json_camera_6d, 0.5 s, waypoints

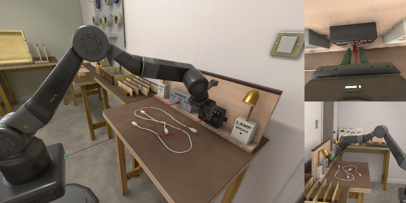R 254 68 676, 43 62 66, 58 37 -72, 25. Base. Camera 425, 3 -90 -44
{"arm": {"position": [0.254, 0.068, 0.676], "rotation": [0.691, -0.694, 0.203, 0.585, 0.371, -0.721], "gripper": 0.025}, "base": [0.000, 0.000, 0.000]}

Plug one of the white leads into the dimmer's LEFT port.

{"arm": {"position": [0.228, 0.054, 0.652], "rotation": [0.753, -0.648, 0.114, 0.466, 0.402, -0.788], "gripper": 0.025}, "base": [0.000, 0.000, 0.000]}
